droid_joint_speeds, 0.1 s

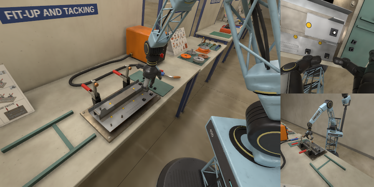R joints 25 31 -26 117 19 35 50, 452 -421 904, -2 -4 -100, -38 -92 4, 32, tips 0 -29 158, 30 125 157, 0 26 160, -30 124 157. Torso joints 477. Base. Camera 472 284 1433, 4 -77 -64, -99 -10 5

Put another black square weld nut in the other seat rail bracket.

[0.54, 0.12, 0.18, -0.30, -0.14, 0.08, -0.90, 0.79, 0.000, 0.000, 0.000, 0.000, 0.000, 0.000, 0.000, 0.000, 0.000, 0.000, 0.000, 0.000, 0.000, 0.000, 0.000, 0.00]
